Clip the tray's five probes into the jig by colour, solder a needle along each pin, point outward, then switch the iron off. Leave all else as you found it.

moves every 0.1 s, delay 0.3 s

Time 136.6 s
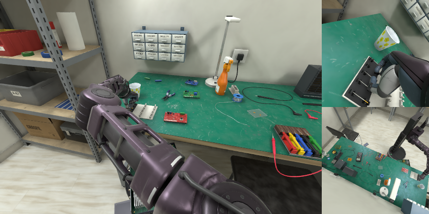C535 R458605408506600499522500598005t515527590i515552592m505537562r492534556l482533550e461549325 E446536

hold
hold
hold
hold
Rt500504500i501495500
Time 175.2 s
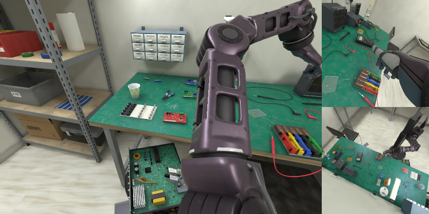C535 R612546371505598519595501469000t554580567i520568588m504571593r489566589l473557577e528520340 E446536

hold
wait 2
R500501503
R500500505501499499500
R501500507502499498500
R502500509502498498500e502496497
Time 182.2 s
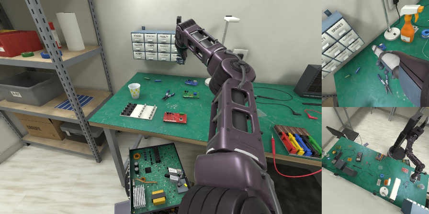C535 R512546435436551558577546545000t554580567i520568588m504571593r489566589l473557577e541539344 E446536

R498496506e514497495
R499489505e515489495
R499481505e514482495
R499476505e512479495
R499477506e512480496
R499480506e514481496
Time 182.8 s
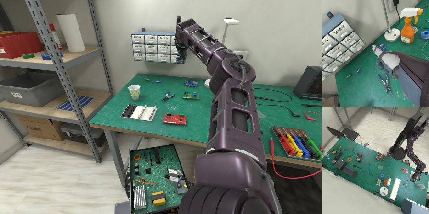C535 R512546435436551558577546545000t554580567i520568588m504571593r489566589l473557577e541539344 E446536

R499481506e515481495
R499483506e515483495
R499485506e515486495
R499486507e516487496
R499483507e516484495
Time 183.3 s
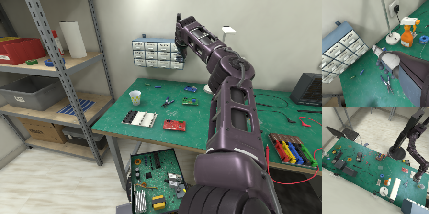C535 R512544435436551558577546545000t554580567i520568588m504571593r489566589l473557577e540537344 E446536

R499484506e517484495
R499489506e519488495
hold
hold
hold
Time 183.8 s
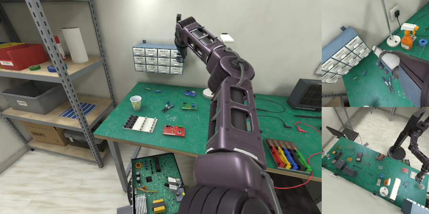C535 R511545436436551558577546545000t554580567i520568588m504571593r489566589l473557577e540538344 E446536

hold
hold
hold
R499502506 B497499499
B491497498
B484494497
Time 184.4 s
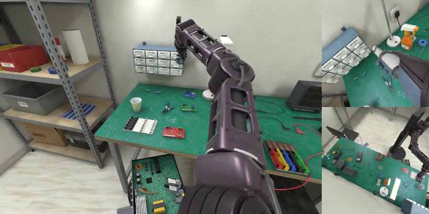C535 R511546436436551558577546545000t554580567i520568588m504571593r489566589l473557577e541538344 E446536

B477492496
B471489494
B465487493
B459485492
B454484491
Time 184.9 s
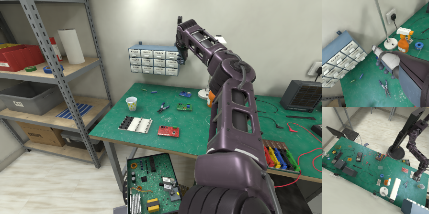C535 R513546436436551558577546545000t554580567i520568588m504571593r489566589l473557577e540539345 E446536

B449482490
B444480488
B441479488
B439478487
B436477486
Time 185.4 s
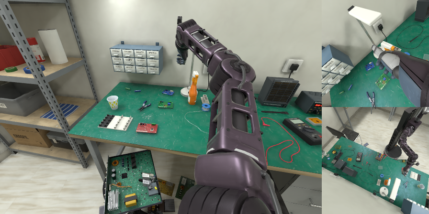C535 R513546436436551558577546545000t554580567i520568588m504571593r489566589l473557577e542539344 E446536

B434476487
R502487487 B433476486
R504487483 B433476485
R498497491 B432476485
B433476486
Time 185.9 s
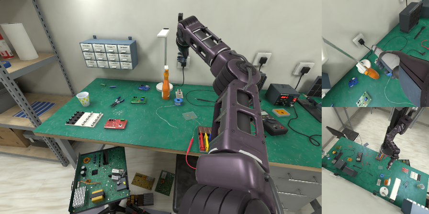C536 R514547431436552557577546544000t554580567i520568588m504571593r489566589l473557577e547538335 E446536

B436477486
B438478487
R497498498500500500500 B441479488
B444480488
B449481489
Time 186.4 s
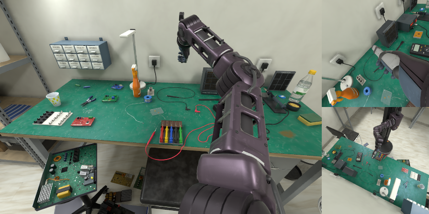C536 R513546430436551557577546545000t554580567i520568588m504571593r489566589l473557577e548539336 E446536

B453483490
B459485491
B464487492
B470489494
B477491496
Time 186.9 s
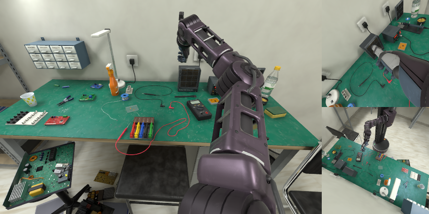C536 R513546430436551557577546544000t554580567i520568588m504571593r489566589l473557577e547539336 E446536

B483494497
B490497498
B496498499
B499495499
B499488498
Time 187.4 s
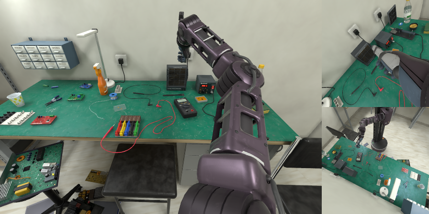C536 R513546430436551557577546544000t554580567i520568588m504571593r489566589l473557577e546539336 E446536

B497479496
B495471494
B494464493
B493458492
B492453491
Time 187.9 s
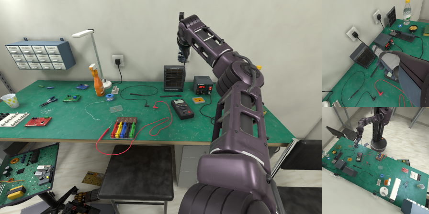C536 R514546430436551557577546544000t554580567i520568588m504571593r489566589l473557577e548539337 E446536

B491449490
B491445489
B490443489
B490443489
B490443489
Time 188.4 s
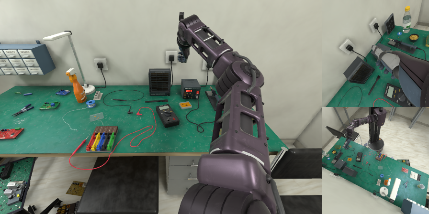C536 R513546430436551557577546544000t554580567i520568588m504571593r489566589l473557577e548539337 E446536

B491445489
B491447489
B489451488
B489456489
B490460494
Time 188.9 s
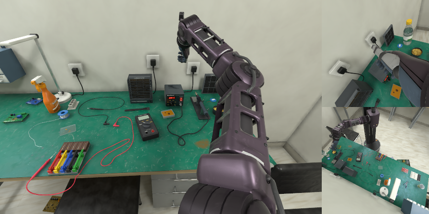C536 R515546430437552557577545544000t554580567i520568588m504571593r489566589l473557577e553539336 E446536

B493467497
B496477495
B500486497
B503495499
hold
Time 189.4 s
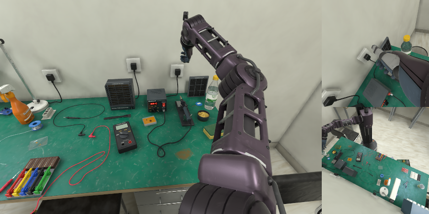C536 R515546430435550557576548544000t554580567i520568588m504571593r489566589l473557577e544540335 E446536

hold
hold
hold
hold
hold
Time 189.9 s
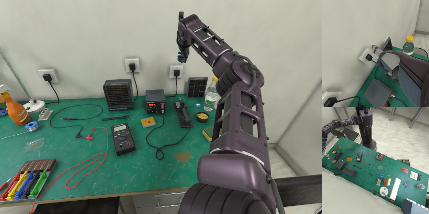C536 R513546430436551557577546544000t554580567i520568588m504571593r489566589l473557577e548539336 E446536

hold
R502508497498501498500
R504518496496501496500
R507531494493502494500
R510540493491502492500
R511546492489502490500
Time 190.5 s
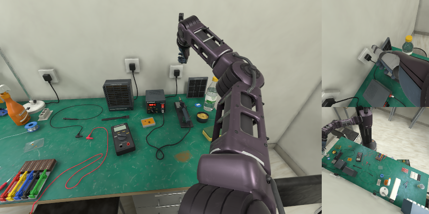C536 R514550430438554556578545542000t554580567i520568588m504571593r489566589l473557577e548540336 E446536

R512548491489503489500
R512549491489503490500
R512550491488503490500
R511549491488503490500
R511549491489503489500
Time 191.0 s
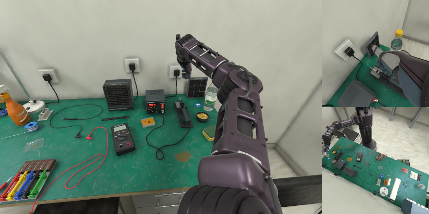C536 R520573426451573548587538531000t554580567i520568588m504571593r489566589l473557577e550546337 E446536

R512549492489503489500
R512549492489502490500
R511546492489502490500
R510542492490503491500
R507532494492502493500
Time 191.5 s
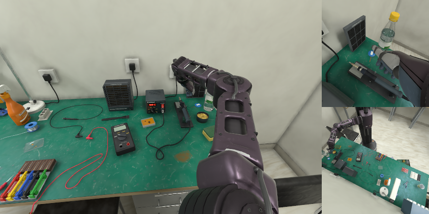C536 R526597422466587535594528521000t554580567i520568588m504571593r489566589l473557577e546549338 E446536

R505522495495501495500
R503510497
R501502498499501499500
hold
R499499498500500500500
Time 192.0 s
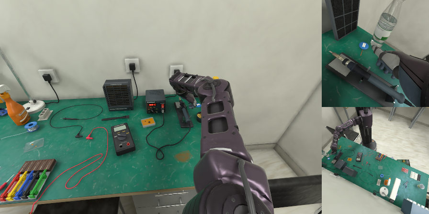C536 R531615419478595523597518515000t554580567i520568588m504571593r489566589l473557577e538553341 E446536

hold
hold
hold
hold
hold
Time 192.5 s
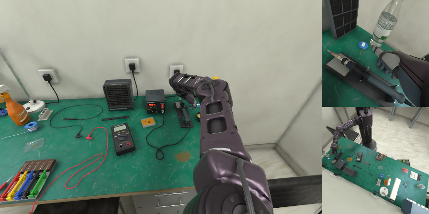C536 R531615419479595523597518514000t554580567i520568588m504571593r489566589l473557577e537553341 E446536

R500498497
R499496496
hold
hold
R500499498
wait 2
R500508500
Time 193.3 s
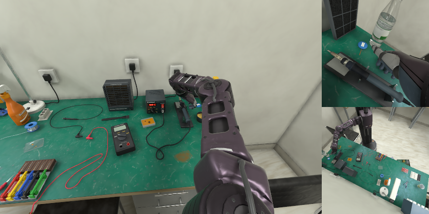C536 R531614418479595523597518514000t554580567i520568588m504571593r489566589l473557577e538553341 E446536

R499517500
R499524501
R498525501
R497521500
R495516499
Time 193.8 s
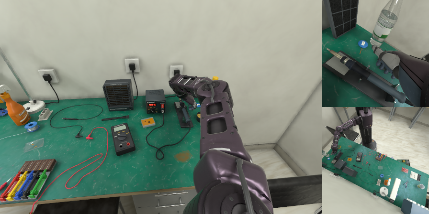C536 R531619419479595523597518514000t554580567i520568588m504571593r489566589l473557577e536555342 E446536

R493510498
R491507498
R490504498
R491502498
R494500498
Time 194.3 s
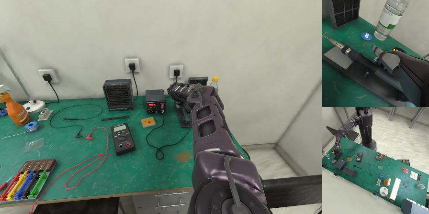C536 R528628419479595523597518514000t554580567i520568588m504571593r489566589l473557577e531560343 E446536

hold
hold
R500499498
hold
hold
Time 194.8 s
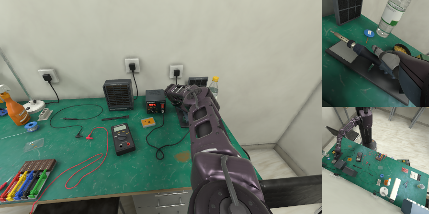C536 R525629419479595523597518514000t554580567i520568588m504571593r489566589l473557577e529560343 E446536

R500499498500501501500i499489494m500488494r501489494l501491494
hold
Ri500489494m500488493r501489493l501492494
R500498499i500502502m500490492r500491492l500503502
Rm500492491r500492491
Rm500493491r500493491
Rm500496494r500495491
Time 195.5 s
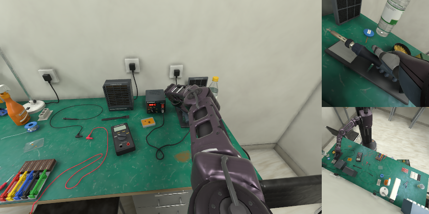C536 R525629419478595523597519513000t554580567i519556582m504557586r490554582l474548571e529560343 E446536

Rm500501502r500495491
R502498498r500495490
Ri500497498m500499499r500500499l500498499
R503497499i500496498m500498498r500500499l500497498
R503495499t499500500i500496497m500498497r500500499
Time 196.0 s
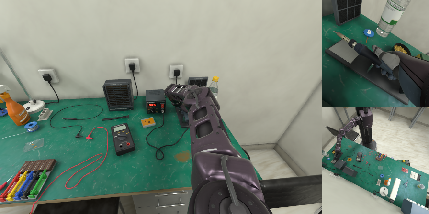C536 R525629419478595523597519513000t554580567i519562585m504550578r490543567l474554574e529560343 E446536

R504494499i500495497m501498497r500499498l500497498
R504493498i500495496m501497496r500499497l501497498
R504491498t498501499i500495496m500498496l501497498
R504490499t497502499i500496497m500498497r500499497l501498498
R503490499t497502499i500497497m500498497
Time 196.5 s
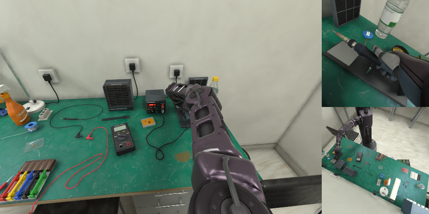C536 R527627419478595523597519513000t553581567i519555581m504548575r490541564l474549571e531559343 E446536

R502489499t496502499i500497497m500498497r500499497l500499499
R502489498t497501500i500497497m500498497l500499499
R502490498i500497497m500498497r500500497
R500492498t498500500m500499497r500500497l500499499
R499493499i500498497m500499497l500499499
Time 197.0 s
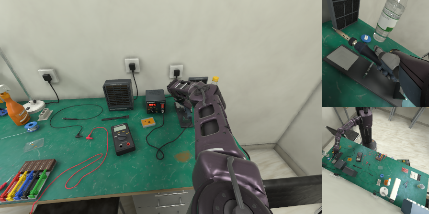C536 R529623419478595523597519513000t550583566i519550577m504545571r490539561l475547569e533558342 E446536

Rt500499500i500498497m500499497r500500498
Rt503498501i500498497m500499497r500500498l500499499
Rt506497502i500498497m500499497r500500498l500499499
Ri500498497m500499497r500500498
Ri500498497m500499497r500500498l500499499
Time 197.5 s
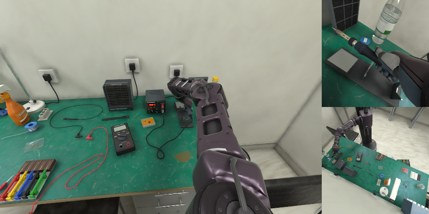C536 R529620419478595523597519513000t548583565i519547574m504542568r490538558l475546568e534556342 E446536

R498502498500499499500m500499497r500500498l500499499
R494508499501496498500t502499501i500498497m500499497r500500498
R493513499501495498500i500498497m500499497r500500498l500499499
R494515499501496499500i500498497m500499497r500500498l500499499
R496514499i500498497m500499497r500500498
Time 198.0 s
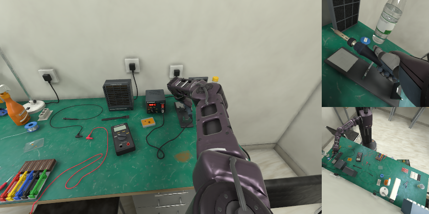C536 R529621419479595523597519514000t552581566i519545572m504540565r490537556l475545567e534556342 E446536

R499512499501499500500i500498497m500499497r499500498l500499499
R500509498i500498497m500500497r499500498l500499499
R500504498i500498497m500500497r500500498
Ri500498497m500500497r500500498l500499499
Ri500499497m500500497r500500498
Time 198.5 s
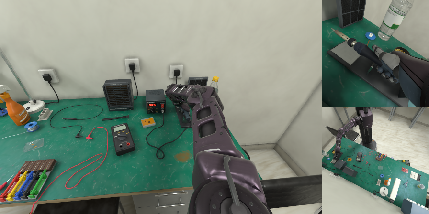C536 R527629419479595523597517520000t554581567i519541570m504537562r490535554l475543565e532560342 E446536

Ri500499497m500500497r500500498l500499499
hold
Ri500503505m500503508r500501508l500502502
Ri500512514m500515522r499514527l499508508
Ri501524519m500530531r499526533l498513511
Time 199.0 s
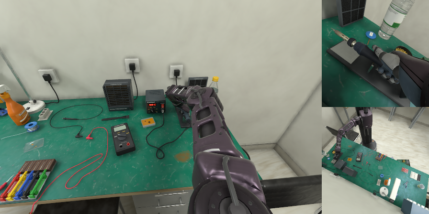C536 R527629419479595523597517520000t554581567i518539567m504536560r490534552l475542564e531560342 E446536

Ri501525515r499527525l499509507
Ri501521508m500518511r499518511l500508504
Ri501513502m500511503r499511504l500505502
Ri500503500
Ri500498499l500501501
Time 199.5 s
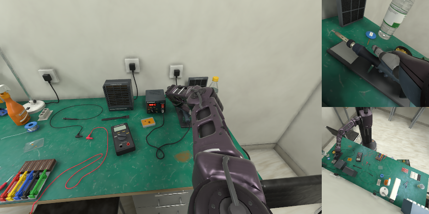C536 R527629419479595523597517520000t554581567i519563588m504563591r489558587l473554574e531560342 E446536

Rr500501500
hold
Ri500499500
hold
hold
R500499498
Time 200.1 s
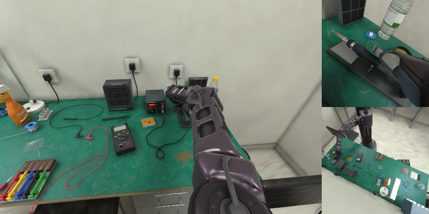C536 R527629419479595523597517520000t554581567i519568588m504571593r489566589l474557576e531560342 E446536

hold
hold
R501498498
hold
hold
R500499498
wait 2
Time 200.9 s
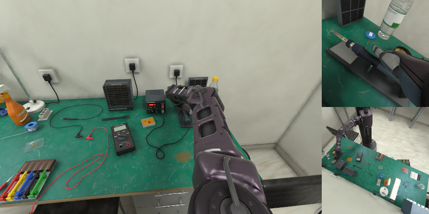C536 R527629419479595523597517520000t554581567i519568588m504571593r489566589l474557576e532560342 E446536

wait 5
R505497499
R509495499
R510491499
R507486499
R505480499
R504475499
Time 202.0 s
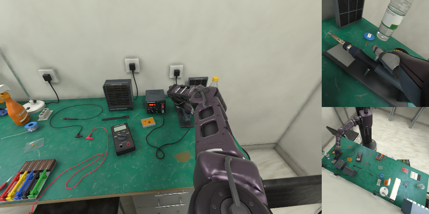C536 R530628419479595523597517520000t554581567i519568588m504571593r489566589l474557576e535559342 E446536

R501469498
R500466498
R499471499
R500479499
R499489499
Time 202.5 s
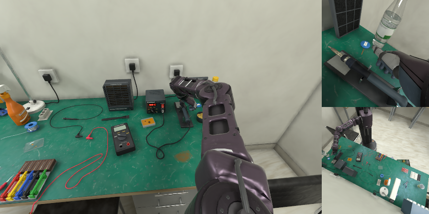C536 R531614419479595523597517520000t554581567i519568588m504571593r489566589l474557576e540554341 E446536

hold
R500499499
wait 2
Ri500502502m500500501
Rt499502498i501515506m500508505r500503502l500501501
Rt496504497i501531507m499527508r499517507l499508504
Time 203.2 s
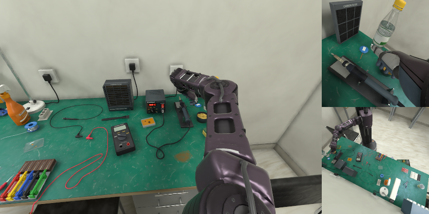C536 R531609419479595523597517520000t554581567i519568588m504571593r489566589l474557576e541553340 E446536

Rt494505496i502542497m499546500r498536505l496524506
Rt494505498i502533491m499546489r497547494l494537499
Ri501519489m500530485r498537487l495532495
Ri501508493l497521490
Rt499500501i499500500m500503497
Rt501493505i495482514m499482513r500494505l499502498
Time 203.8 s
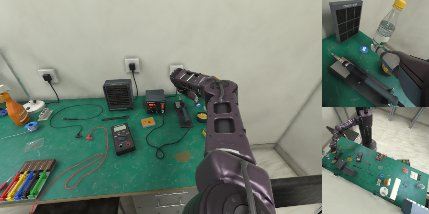C536 R531609419479595523597517520019t548586563i522613588m503621593r486610592l469588581e541553340 E446536

Rt497482510i492454523m499441517r502458518l501486509
Rt489470509i494434518m501416490r505423501l508451511
Rt477462501i497444507m502431465r506425468l513434486
Rt476466495i500467499m502466462r503456458l512449467
Rt484479495i500489498m501492481l508479467
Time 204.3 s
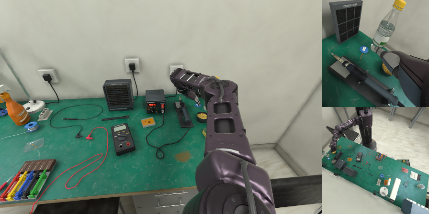C536 R531609419479595523597517520009t546580570i517599599m503605602r486608593l467598576e541553340 E446536

Ri500497499m501498494r501498491
Rt497498499i500497499m500500496r500500495l501500495
R495497496t499499499i500496499m500500496r500500496
R487494492t499499499
R476490487t499499499m500500499
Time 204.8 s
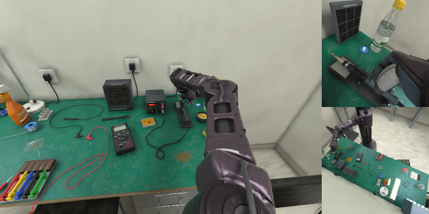C536 R531609419479595523597517520000t520539569i514544606m505536566r492533559l481532552e541553340 E446536

R464486482500499500500i500499500e495484500
R456485478500497499500t499499500e491475500
R454485476501493499500e491474500
R453489475502487498500e494481499
R452494475503481496500e495488499
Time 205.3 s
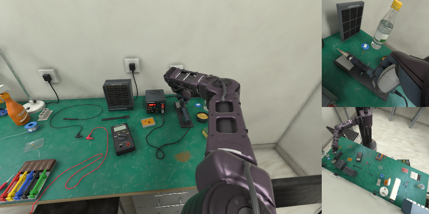C536 R520605414478595523596517521000t519538567i514540605m505536562r491534556l481532550e540547340 E446536

R450498474504477495500e494496501
R449499474505474495500
R449499475505473496500
R450499475505473495500
R450499474506473495500
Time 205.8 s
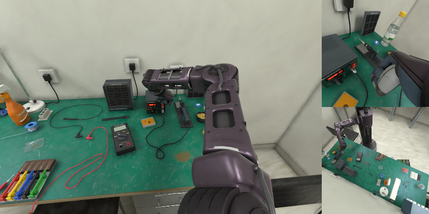C536 R498601403478595523589510545000t518537568i514540605m505536562r491534556l481532550e538541340 E446536

R450499474506473495500
R450500474505473495500
R450499475505474495500
R450499475505473496500
R450499475505473496500e476500501
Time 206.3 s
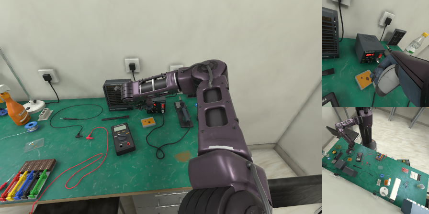C536 R470601389477595521555495584000t518537568i514540605m505536562r491534556l481532550e527538342 E446536

R450499475506473495500e476503501
R450500475506473495500e476505501
R450499474505473495500e475506500
R450499474505473495500e476510500
R450499474506473495500e476511499
